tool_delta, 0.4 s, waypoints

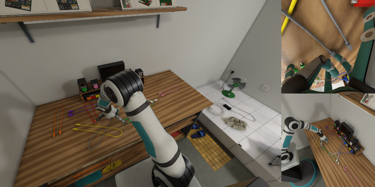R -225 767 552, 8 94 34, 24 -35 91, 43, tips 0 28 100, 111 -36 129, 16 26 147, -17 24 147, -111 -36 130. Base. Camera 783, 0 68 73, 100 0 0

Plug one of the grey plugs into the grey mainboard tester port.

R508493503501499500499t500500500i500500500m505495499r500501500l500500500
